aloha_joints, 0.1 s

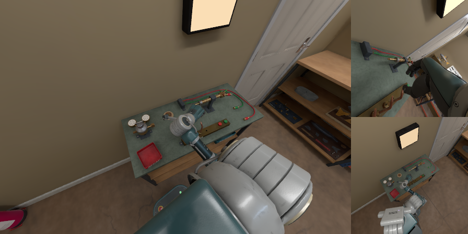R joints -13 16 -1 129 -45 -96 50, 362 -370 198, -1 -46 -89, 48 -78 40, 31, tips 15 24 124, 23 70 125, 6 70 125, -10 40 66, -22 39 60. Torso joints 880. Base. Head -35 55. Camera 110 -46 751, 47 -33 -82, -57 -82 0
[-0.224, 0.277, -0.020, 2.256, -0.791, -1.674, 0.876, 0.33, 0.015, 0.024, 0.124, 0.023, 0.070, 0.125, 0.006, 0.070, 0.125, -0.010, 0.040, 0.066, -0.022, 0.039, 0.060, 0.880, 0.000, 0.000, 0.000, -0.612, 0.959]

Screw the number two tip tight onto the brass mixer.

[-0.296, 0.201, 0.002, 2.328, -0.820, -1.662, 1.001, 0.32, 0.015, 0.024, 0.124, 0.023, 0.070, 0.125, 0.006, 0.070, 0.125, -0.010, 0.040, 0.066, -0.022, 0.039, 0.060, 0.880, 0.000, 0.000, 0.001, -0.611, 0.959]
